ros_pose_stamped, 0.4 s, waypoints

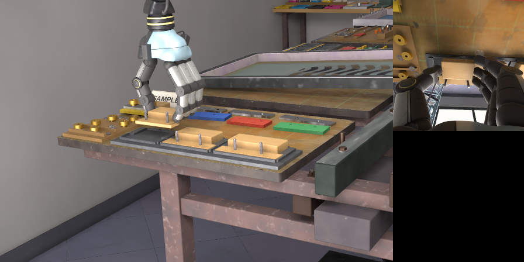R 548 122 72, 0 0 -100, 67 -74 0, 71, tips 0 -50 176, 30 42 177, 0 45 178, -30 47 178. Base. Camera 295 -1281 431, 21 94 -28, 97 -24 -6
pose: {position: {x: 0.5482, y: 0.1216, z: 0.0722}, orientation: {x: 0.932, y: 0.361, z: 0.001, w: 0.002}}
gripper: {position: 0.0712}
thumb: {thumb_x: 0.0000, thumb_y: -0.0498, thumb_z: 0.1755}
index: {index_x: 0.0303, index_y: 0.0420, index_z: 0.1775}
middle: {middle_x: 0.0000, middle_y: 0.0447, middle_z: 0.1780}
ring: {ring_x: -0.0303, ring_y: 0.0473, ring_z: 0.1780}
base: {forward: 0.0000, left: 0.0000, turn_left: 0.000}

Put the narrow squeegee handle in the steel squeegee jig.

pose: {position: {x: 0.5166, y: 0.1368, z: 0.0516}, orientation: {x: 0.931, y: 0.365, z: 0.000, w: 0.001}}
gripper: {position: 0.0563}
thumb: {thumb_x: 0.0000, thumb_y: -0.0386, thumb_z: 0.1742}
index: {index_x: 0.0303, index_y: 0.0366, index_z: 0.1767}
middle: {middle_x: 0.0000, middle_y: 0.0368, middle_z: 0.1771}
ring: {ring_x: -0.0303, ring_y: 0.0383, ring_z: 0.1770}
base: {forward: 0.0001, left: 0.0000, turn_left: 0.000}
